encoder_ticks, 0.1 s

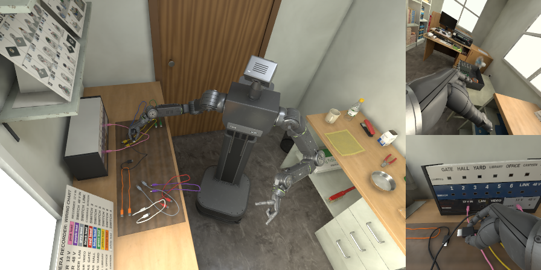R joints -36 19 66 101 60 -47 34, 220 -650 117, 67 14 -73, 21 -98 1, 6, tips 10 25 104, 19 51 106, 5 38 53, -9 36 47, -19 35 43. L joints -2 47 -21 128 3 -43 125, 500 181 201, 56 -74 -37, -76 -64 11, 61, tips 13 11 103, 13 -88 104, 5 -37 62, -8 -34 56, -18 -32 50. Torso joints 808. Base. Camera 1027 -56 1282, -64 -12 -76, -27 96 8
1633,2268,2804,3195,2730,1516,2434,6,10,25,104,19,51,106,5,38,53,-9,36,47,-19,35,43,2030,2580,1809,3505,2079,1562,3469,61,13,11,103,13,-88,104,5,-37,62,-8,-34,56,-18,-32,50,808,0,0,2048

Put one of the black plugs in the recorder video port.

1725,2215,2835,3263,2416,1453,2697,0,15,51,93,18,26,95,5,38,53,-9,36,47,-18,35,42,2030,2580,1809,3505,2080,1562,3469,60,13,10,103,13,-89,104,5,-37,62,-9,-34,55,-18,-32,50,808,0,0,2048
